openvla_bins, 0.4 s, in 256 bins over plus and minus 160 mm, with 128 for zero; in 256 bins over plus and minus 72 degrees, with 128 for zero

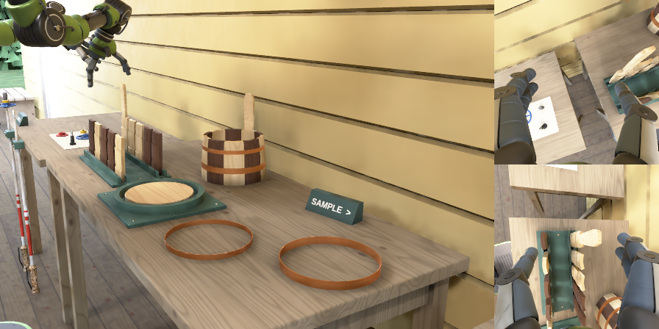R -479 -306 1762, -1 71 70, 80 -41 44, 120, tips 0 -69 146, 12 68 147, -12 68 147. L -568 -385 1927, 65 64 41, 13 44 -89, 119, tips 0 69 146, 12 -67 147, -12 -67 147. Base. Camera 481, 0 -96 -27

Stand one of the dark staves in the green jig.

180 170 84 134 133 134 174 128 137 128 128 119 128 128 119 128 129 126 131 129 127 128 173 128 118 128 128 138 128 128 138 128 128 128 128
